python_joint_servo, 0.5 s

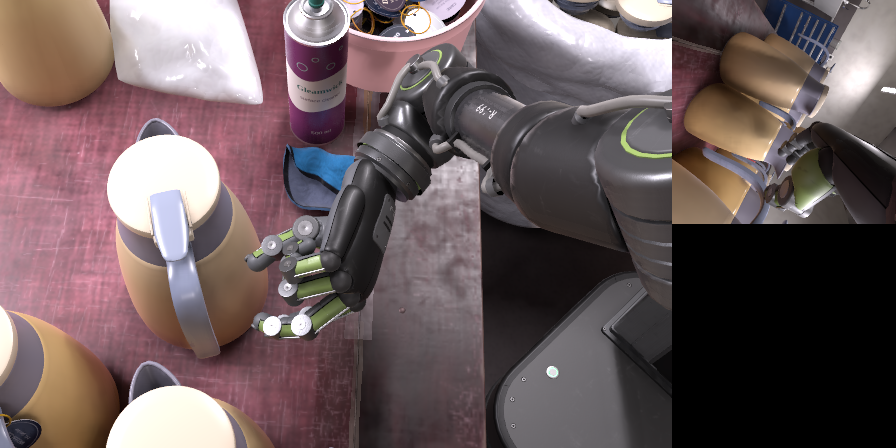R joints 98 -6 -43 118 -16 104 -38, 455 -343 216, 83 -47 -32, 51 86 6, 40, tips 16 21 113, 26 78 114, 7 78 114, -12 46 63, -26 44 57. Torso joints 834. Camera 576 -144 845, -29 -30 -91, -74 67 2
arm.servo_j([1.713, -0.105, -0.757, 2.063, -0.288, 1.820, -0.662])
arm.gripper.move(0.040)
arm.move_thumb(0.016, 0.021, 0.113)
arm.move_index(0.026, 0.078, 0.114)
arm.move_middle(0.007, 0.078, 0.114)
arm.move_ring(-0.012, 0.046, 0.063)
arm.move_little(-0.026, 0.044, 0.057)
torso.move(0.834)

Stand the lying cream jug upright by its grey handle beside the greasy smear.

arm.servo_j([1.855, -0.136, -0.765, 2.262, -0.360, 1.872, -0.698])
arm.move_thumb(0.016, 0.022, 0.113)
arm.move_index(0.026, 0.079, 0.114)
arm.move_little(-0.026, 0.044, 0.058)
